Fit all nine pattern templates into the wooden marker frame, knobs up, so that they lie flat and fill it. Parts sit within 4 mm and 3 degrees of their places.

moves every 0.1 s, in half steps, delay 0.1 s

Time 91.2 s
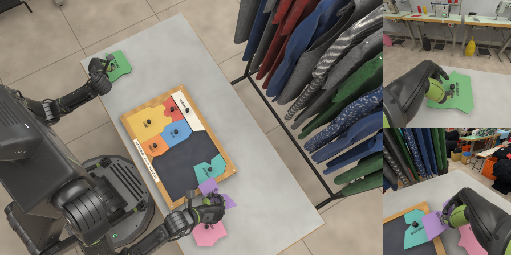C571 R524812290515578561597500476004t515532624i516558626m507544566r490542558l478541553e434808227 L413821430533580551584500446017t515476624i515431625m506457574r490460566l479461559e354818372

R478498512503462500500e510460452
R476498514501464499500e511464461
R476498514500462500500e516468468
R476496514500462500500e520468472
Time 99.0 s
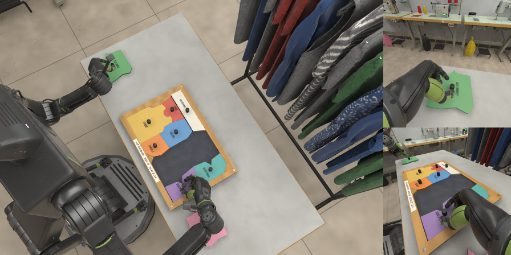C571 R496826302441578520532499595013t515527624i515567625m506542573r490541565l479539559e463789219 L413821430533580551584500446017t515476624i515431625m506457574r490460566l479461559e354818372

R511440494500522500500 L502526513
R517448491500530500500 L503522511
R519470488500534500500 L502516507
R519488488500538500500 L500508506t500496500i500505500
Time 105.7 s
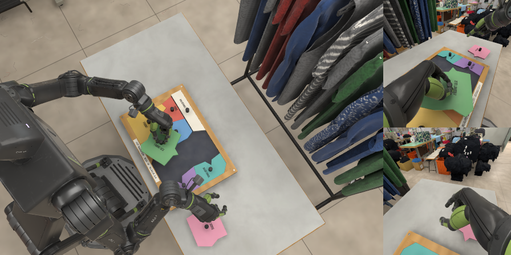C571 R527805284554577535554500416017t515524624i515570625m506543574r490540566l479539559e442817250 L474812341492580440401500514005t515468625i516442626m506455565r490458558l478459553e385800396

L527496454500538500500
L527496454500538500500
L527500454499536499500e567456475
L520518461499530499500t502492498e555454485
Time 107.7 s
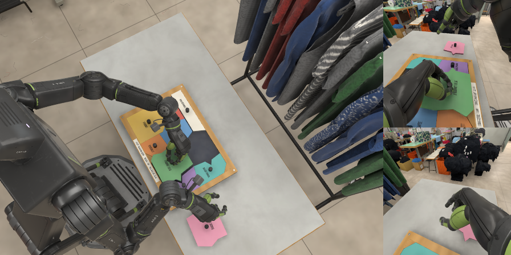C571 R527805284554577535554500416017t515524624i515569625m506543574r490540566l479539559e442817250 L483821325466580450418500557005t515468625i516442626m506455565r490458558l478459553e409784388

L500496492500500503500e510488498
L500496492e511484502
L500498497e506488505
Le502492504
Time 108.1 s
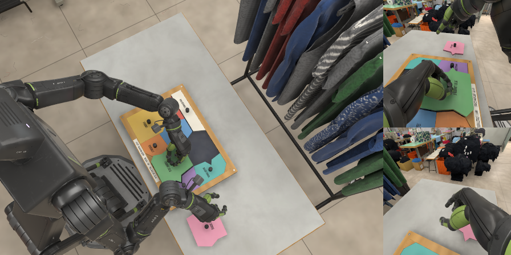C571 R527805284554577535554500416017t515524624i515569625m506543574r490540566l479539559e442817250 L484821323465579451418499557005t515468625i516442626m506455565r490458558l478459553e410783388

L497498500
L497498500e503488506
Le504488507
hold
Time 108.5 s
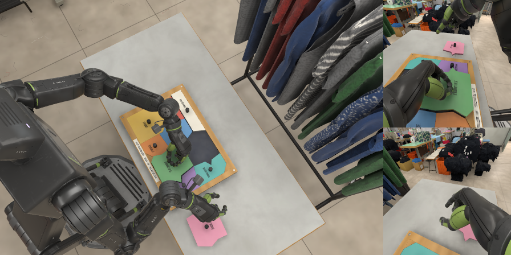C571 R527805284554577535554500416017t515524624i515570625m506543574r490540566l479539559e442817250 L484822323465579450418499557005t515468625i516442626m506455565r490458558l478459553e411781390

hold
hold
L497500500500498497500
L497504500501498496500e496496507
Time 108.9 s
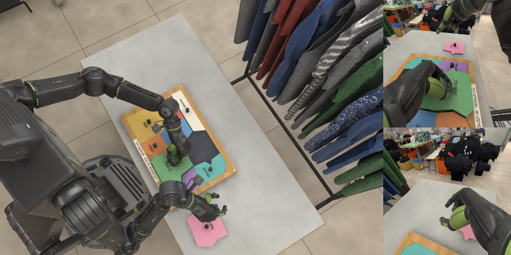C571 R527805284554577535554500416017t515524624i515570625m506543574r490540566l479539559e442817250 L484822323465579450418499557005t515468625i516442626m506455565r490458558l478459553e411780390

L497506500500498497500e500490508
L497504500e502490504
L497504500e503494500
L497504500e504494501
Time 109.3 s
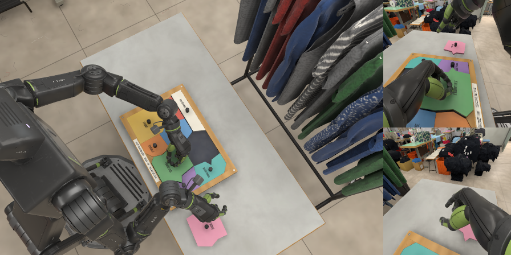C571 R527805284554577535554500416017t515524624i515569625m506543574r490540566l479539559e442817250 L484823323467580450417500555005t515468625i516442626m506455565r490458558l478459553e411779392

L494502500e503492506
L492500500e500492506
hold
L494502500
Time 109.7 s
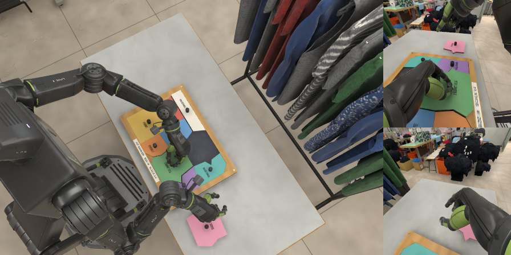C571 R527805284554577535554500416017t515524624i515569625m506543574r490540566l479539559e442817250 L483824323467580450417500555005t515468625i516442626m506455565r490458558l478459553e411778393

L494504500
L496504502
hold
L496500499
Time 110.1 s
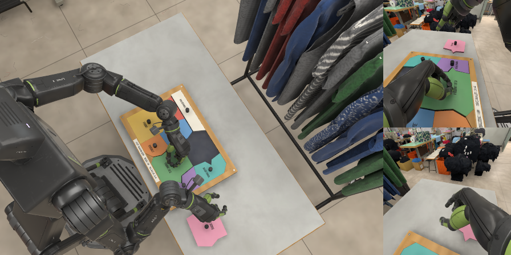C571 R527805284554577535554500416017t515524624i515569625m506543574r490540566l479539559e442816250 L483826323467580450417501555004t515467625i516441626m506455565r490458558l478459553e411778392

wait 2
Lt502495498i501506498
Lt500498500i500502500
Lt500501500i500499500
Lt500503500i500497500
Lt500505500i499495499
Lt500507500i499492499m500501503r500500502l500502502
L499498501t500503500i499494499m500501505l500502503
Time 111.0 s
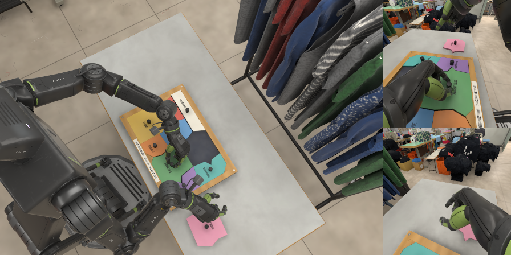C571 R527805284554577535554500416017t515524624i515569625m506543574r490540566l479539559e442816250 L483826323467580450417500555009t515470624i515438626m506455565r490458558l478459553e411778392

Li500498500m500499504r501503504l500501502
Lt500499500m500499504r500502504l501500502
Lt500499500m500500502
Lm500500502r500500502l500500502
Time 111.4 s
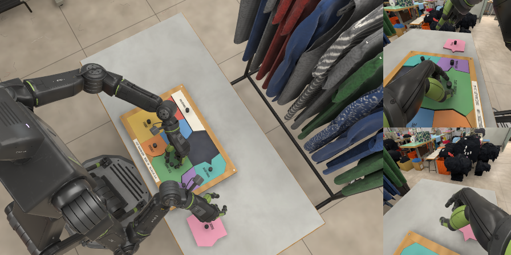C571 R527805284554577535554500416017t515524624i515570625m506543574r490540566l479539559e442816250 L483826323467580450417500555015t515474625i515433626m506455570r490460563l478460556e411778392

Lm500500502r500500502l500500502
hold
R496498499 L497494500t500503500i500498500m500500502l500500502
R493500496500506500500 L497480500r500499501
R487502491500512500500 L496462504501498499500t500502500m500501501
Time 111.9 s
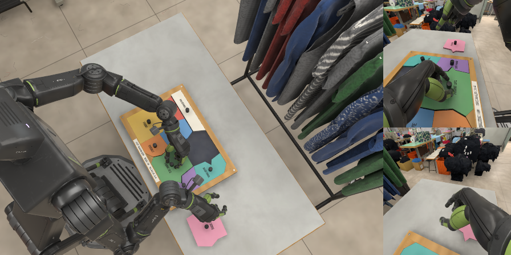C571 R527805284554577535554500416017t515524624i515569625m506543574r490540566l479539559e441816250 L483826323467580450417500555014t515474625i515433626m507456573r490460565l478461558e411778392

R482506484500520500500e490504505 L485450527500488500500l501500501
R477510478499526501500e489506509 L475446553500476500500
R472514474499530501500e485508516 L467462570499470499500
R469514471500534503500e484508520 L462480576499466499500
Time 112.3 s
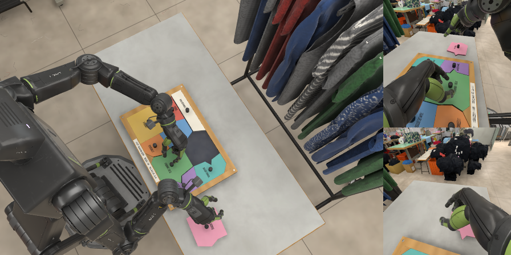C571 R524807280558577527542500409017t515524624i515570625m506543574r490540566l479539559e439817252 L481816329472580448412500547017t515476625i515431626m507457574r490460566l479461560e406774402

R471514470499534504500 L460490578499464501500
R473514470499534504500 L462492576497464500500e427478558
R473516470499534504500 L464494576499464499500
R472516471499534501500 L463492578499464499500
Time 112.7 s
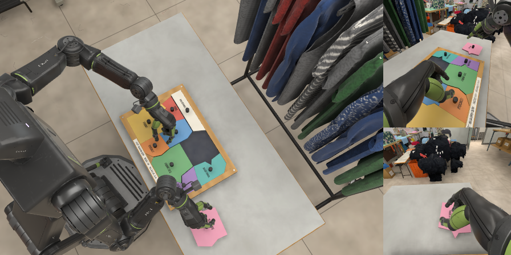C571 R518811273561579511517501402017t515524624i515570625m506543574r490540566l479539559e436819256 L473813346488580441402501522017t515476625i515431626m507457574r490460566l479461560e389770417

R474518473499532501500 L462492576499464501500
R475522474499530504500 L460492575499466501500
R482528481500522503500e487502505 L467492565500470500500
R490532488500514500500 L474494555500474500500
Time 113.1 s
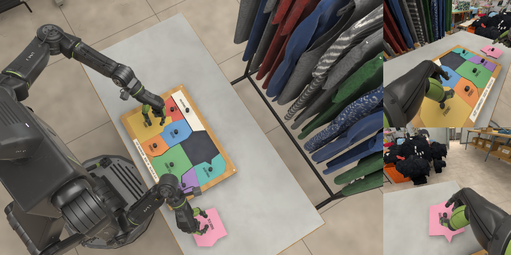C571 R513815266560580496493500400017t515524624i515570625m506543574r490540566l479539559e432820260 L466812363505579439400502495017t515476625i515431626m507457574r490460566l479461560e371766425

R496526493 L481496537499482499500
R498516496 L488496522500490500500
R499506499
L499498501500498500500
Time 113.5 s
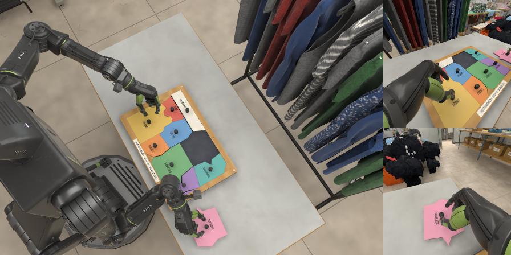C571 R512821264559580492487500401017t515524624i515570625m506543574r490540566l479539559e429820260 L462811372514579440402502480017t515476625i515431626m507457574r490460566l479461560e361765427

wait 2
R499498499
hold
R500498497
R500500497 L500500497
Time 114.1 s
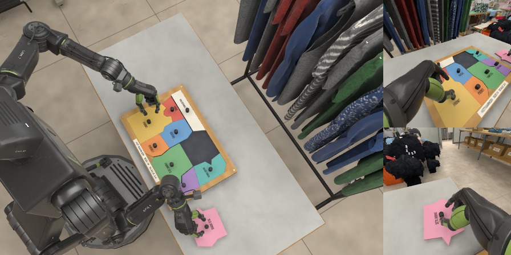C571 R512821264559580492487500401017t515524624i515570625m506543574r490540566l479539559e429820260 L462811372514579440402502479017t515476625i515431626m507457574r490460566l479461560e361766427

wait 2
R499498499
hold
R500502497 L495498506500496500500
R504512498 L489496517500492500500
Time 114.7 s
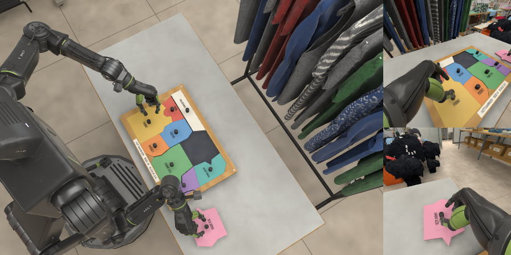C571 R512822264559580492487500401017t515524624i515570625m506543574r490540566l479539559e429820260 L462811372514579440402502479017t515476625i515431626m507457574r490460566l479461560e361766427

R508522497 L481494535500484500500
R510524498 L474494552500476500500
R508520497 L468492563499470499500
R506512497 L466492569499466499500
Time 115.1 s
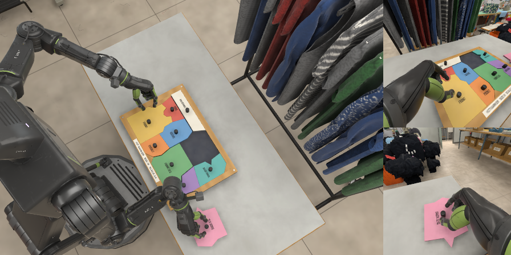C571 R514826264559580492487500401017t515524624i515569625m506543574r490540566l479539559e428820260 L458811380521579442405502468017t515476625i515431626m507457574r490460566l479461560e354766428

R503508500t500505500i500495500 L463492572499464499500e436488498
R500502500 L464492571500464500500e440488496
Ri500495500 L466492572500464500500
Rt500504500i500495500 L464492573497464500500
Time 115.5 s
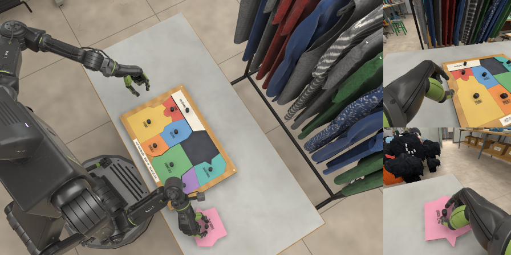C571 R515828264559580492487500401012t515528624i515566625m506543574r490540566l479539559e428820260 L451809396537578449417502444017t515476625i515431626m507457574r490460566l479461560e340764427

Ri500495500 L468492566499468499500
Rt500503500i500495500 L472494556500472500500
Rt500504500i501495500 L479496540500480500500
Rt500502500i501495500 L487496526500486500500
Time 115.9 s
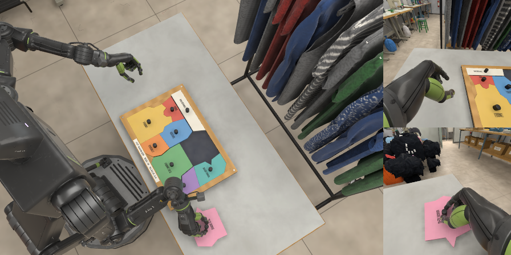C571 R515828264559580492487500401006t515531624i516561626m506543574r490540566l479539559e428820260 L445808411548577459434502425017t515476625i515431626m507457574r490460566l479461560e330763425

Rt500502499i500497499 L495496514500492500500
Rt500506498i500493497m500500497r500500498l500500498 L499498504
Rr500500497
Rt500508498i501493498m500500497l501500497
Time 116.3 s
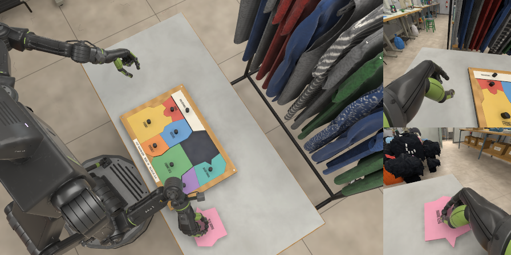C571 R515828264559580492487500401005t515531624i516558625m506544573r490540565l479539558e428820260 L443808416551577462439501421017t515476625i515431626m507457574r490460566l479461560e327762424

Rt501508498m500500497r500500497
Rm500500497r500500497l501500498
Rm500500497l500500498
Rm500500497r500501498l500500498
hold
Rm500500497r500501498l500501499
hold
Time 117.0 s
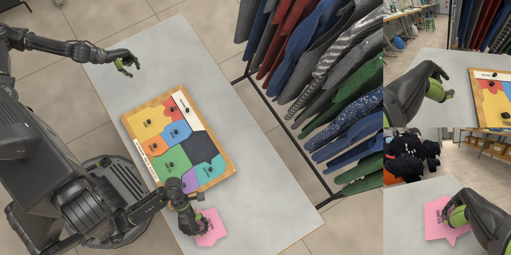C571 R515828264559580492487500401004t515532624i516558626m507544566r490541559l479540554e428820260 L443808416551577462439501421017t515476625i515431626m507457574r490460566l479461560e327762424

hold
R501486499 L496498507500494500500
R501470499e520498499 L489496520500488500500
R500446500500498500500e532498497 L481494537500482500500
R502428504500494500500e541498500 L476492549500476500500
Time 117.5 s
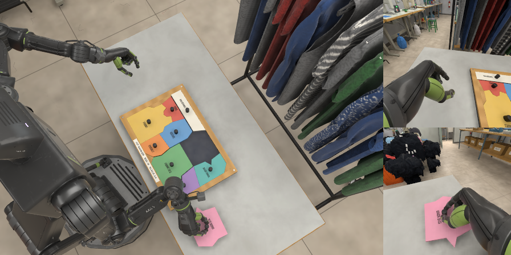C571 R515825264559580492487500401004t515532624i516558626m507544565r490541559l478541553e429820260 L442807418553577464442501418017t515476625i515431626m507457574r490460566l479461560e326762424

R508438515500482500500e534496496 L472492559500472500500
R514458526500468500500e521494487 L470494562499470499500
R515478531500462500500e508496480 L470494565499468499500
R514492529500464500500e499496477 L471492560500468500500
